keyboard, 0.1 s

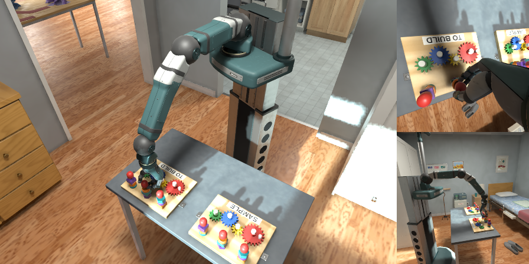R -235 917 706, -60 80 0, 80 60 0, 25, tips 15 27 125, 21 67 125, 4 68 125. Base. Camera 1020, -1 67 74, 100 2 0

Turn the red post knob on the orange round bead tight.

> s1 e12 x15
